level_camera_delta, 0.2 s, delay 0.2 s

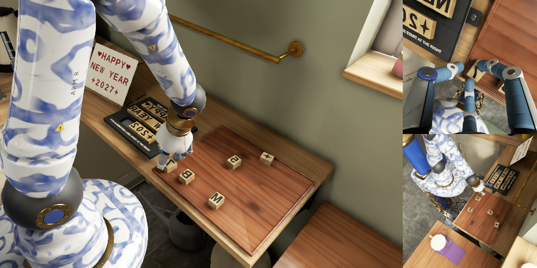R -68 560 551, -22 94 26, 60 34 -72, 28, tips 0 -20 146, 21 11 147, -20 11 147. Base. Camera 605, 3 65 76, 100 -4 0

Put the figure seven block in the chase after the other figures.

R500476500500500500483t500503498i493497497m507497497 B500500500
